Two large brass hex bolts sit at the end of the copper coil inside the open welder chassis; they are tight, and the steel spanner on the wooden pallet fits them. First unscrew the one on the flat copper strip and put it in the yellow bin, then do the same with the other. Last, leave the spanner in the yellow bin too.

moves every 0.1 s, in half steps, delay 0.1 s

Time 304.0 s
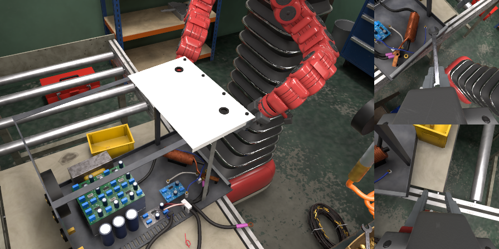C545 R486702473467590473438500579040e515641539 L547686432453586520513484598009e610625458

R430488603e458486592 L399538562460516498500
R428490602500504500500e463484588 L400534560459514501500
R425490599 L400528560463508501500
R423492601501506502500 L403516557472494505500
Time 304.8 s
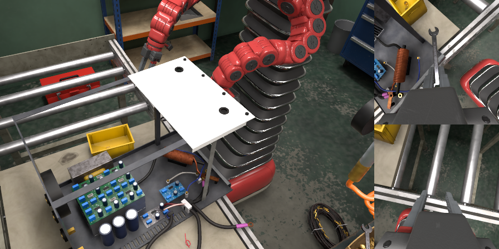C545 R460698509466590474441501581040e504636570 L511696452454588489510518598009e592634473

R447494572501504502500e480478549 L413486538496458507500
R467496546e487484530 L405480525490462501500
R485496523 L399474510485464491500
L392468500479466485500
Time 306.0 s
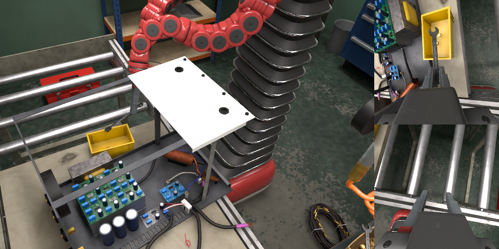C545 R450697520465590475443500582040e501631580 L459689446491589455458538582009e517631484

hold
hold
hold
hold
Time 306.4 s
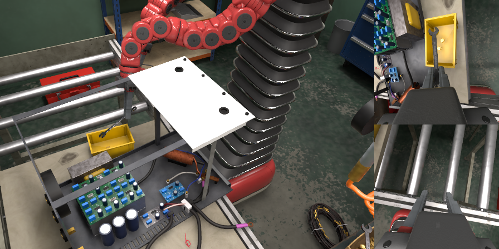C545 R451697520465590475443500582040e501631580 L456689442493590457455535582009e510627480

L501498496
hold
hold
hold
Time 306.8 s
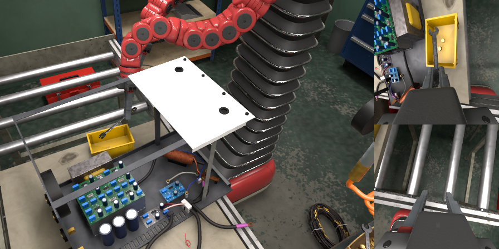C545 R451697520465590475443500582040e501631580 L456689442493590457455535582009e510627480

L501496498
R504498499
hold
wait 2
L498514494
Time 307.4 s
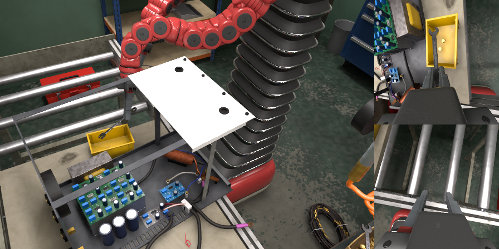C545 R451697520465590475443500582040e501631580 L456689441493590457455535582009e510627480

L494534487
L489552480
L490562478501502502500
L489562480
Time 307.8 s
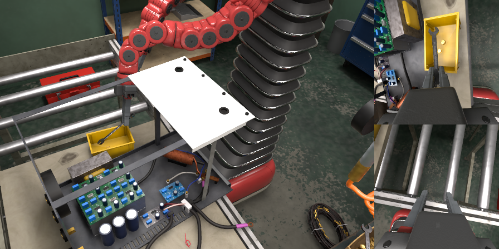C545 R451697520465590475443500582040e501631580 L454696439494590457455536582009e508627479

L492556484499502504500
L495542489
L500530492
L499518496
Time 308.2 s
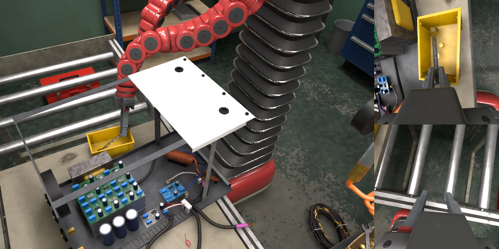C545 R451697520465590475443500582040e501631580 L452705436492590457455535582009e504628478

L503512497
L500504500
hold
L502498499500502500500
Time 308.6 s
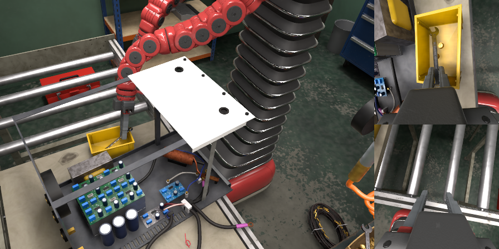C545 R451697520465590475443500582040e501631580 L452708435492590457455535582009e503627478

L502498499
hold
hold
L502500501
L502502501
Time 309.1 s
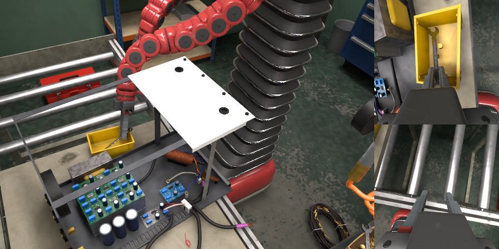C545 R451697520465590475443500582040e501631580 L452708435492590457456535583009e503627478

hold
L502502501500500500513
hold
hold
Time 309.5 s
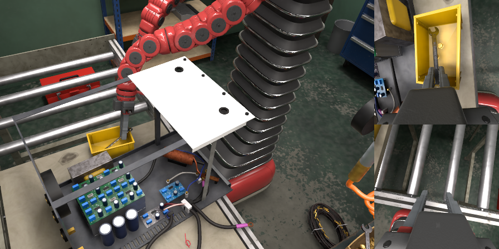C545 R451697520465590475443500582040e501631580 L452708435491590457456535583010e502627478

hold
hold
hold
hold
L503484505
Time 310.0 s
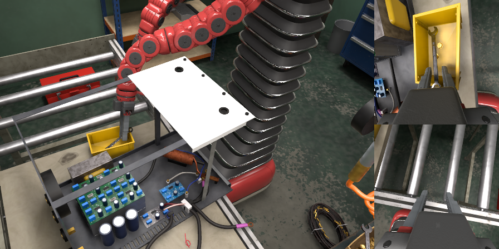C545 R451697520465590475443500582040e501631580 L452709436492590457456535583022e502627478

L506470513
L506454521
L510446528500500500512
L519436540
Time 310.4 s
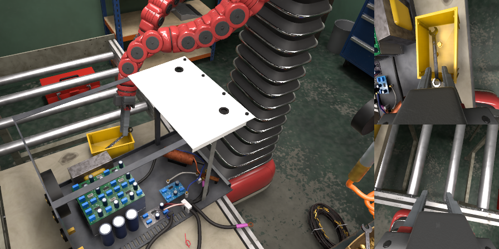C545 R451697520465590475443500582040e501631580 L453703438491590457456535583022e505629479

L529428556
L540422572
L544420579
L543426576499498498500
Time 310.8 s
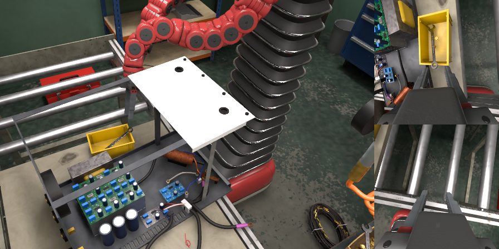C545 R451697520465590475443500582040e501631580 L459689450490590457456535583034e515630485

L538436564
L525458541
hold
L505494505
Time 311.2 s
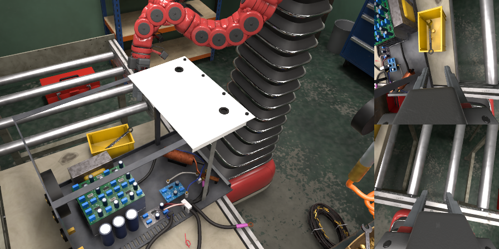C545 R451697520465590475443500582040e501631580 L464680459491590457456535583034e518629490

hold
hold
hold
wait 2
L502500501
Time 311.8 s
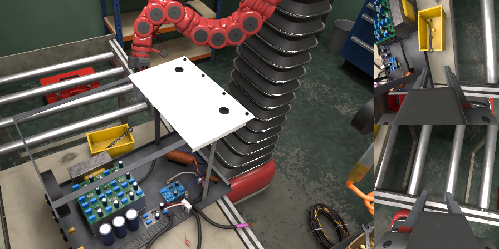C545 R451697520465590475443500582040e501631580 L464680459492590457456535582034e517629490

hold
hold
hold
hold
hold
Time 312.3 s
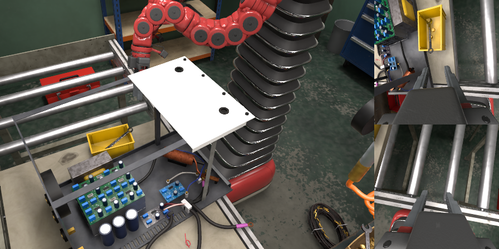C545 R451697520465590475443500582040e501631580 L464680459492590457456535582034e517629491

hold
hold
hold
hold
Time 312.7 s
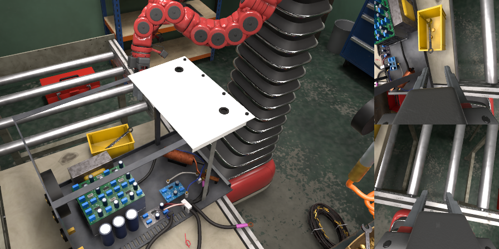C545 R451697520465590475443500582040e501631580 L464681459492590457456535582034e517629491

done
